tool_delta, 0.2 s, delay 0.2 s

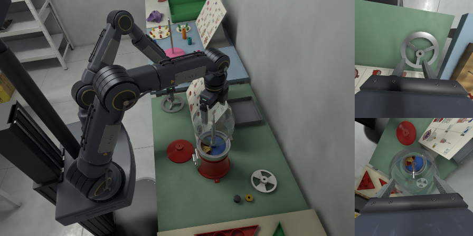R 70 661 596, 0 100 0, 64 0 77, 105. L -129 954 1003, 1 100 0, -16 1 99, 45. Base. Camera 1050, -8 75 65, 99 10 0

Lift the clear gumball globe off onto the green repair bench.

R498499408500500500504 L487410464500500474487 B500500500
